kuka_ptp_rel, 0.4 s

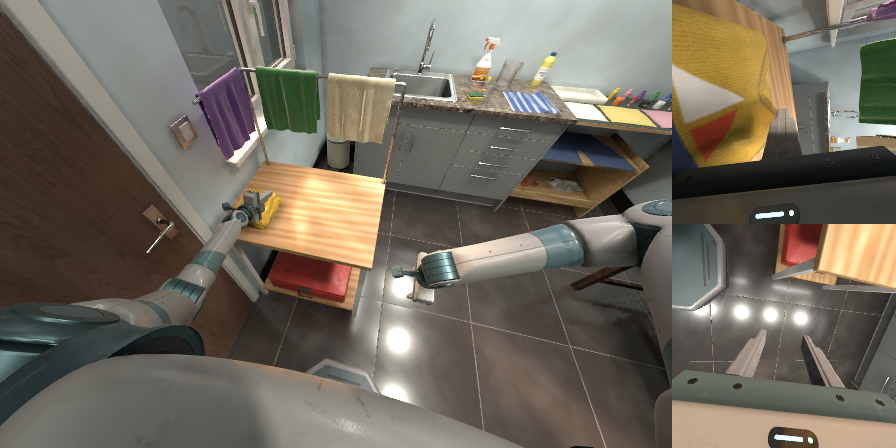R joints 81 31 -127 124 41 -66 20, 474 -152 911, 26 0 -97, 97 1 26, 60. L joints 17 29 -6 62 68 -12 49, 778 501 885, 94 -1 -34, 34 -1 94, 0. Torso joints 901. Base. Head 14 52. Camera 129 19 1619, 59 15 -79, 24 -97 0

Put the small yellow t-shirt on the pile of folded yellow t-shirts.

L: PTP_REL {A1 0.93, A2 1.02, A3 -3.96, A4 -2.40, A5 7.08, A6 3.16, A7 -4.30}
